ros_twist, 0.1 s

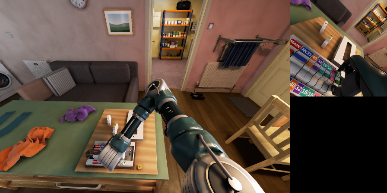R 398 -112 895, -1 -4 -100, 75 -66 2, 23, tips 15 21 124, 15 72 125, 6 45 63, -10 43 56, -22 42 51. Base. Camera 120 -57 1490, 61 -49 -63, -63 -78 0

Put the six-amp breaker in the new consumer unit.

twist: {linear: {x: -0.013, y: 0.000, z: -0.040}, angular: {x: 0.00, y: 0.00, z: 0.00}}
gripper: {position: 0.007}
thumb: {thumb_x: 0.000, thumb_y: 0.000, thumb_z: 0.000}
index: {index_x: 0.000, index_y: 0.000, index_z: 0.000}
middle: {middle_x: 0.000, middle_y: 0.000, middle_z: 0.000}
ring: {ring_x: 0.000, ring_y: 0.000, ring_z: 0.000}
little: {little_x: 0.000, little_y: 0.000, little_z: 0.000}
cmd_vel: {linear: {x: 0.000, y: 0.000}, angular: {z: 0.00}}
